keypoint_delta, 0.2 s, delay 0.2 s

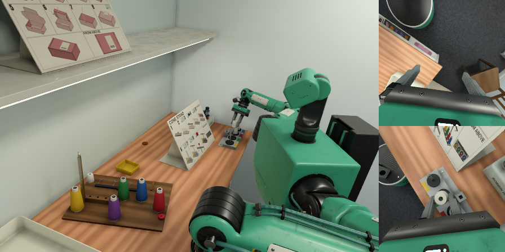R 366 750 1642, -30 91 -28, -70 -1 72, 32. L 65 495 297, 0 100 0, 6 0 -100, 110. Base. Camera 881, 4 43 90, 100 -8 0

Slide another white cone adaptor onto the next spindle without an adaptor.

R500510498493500507507500493 L500500500 B500500500
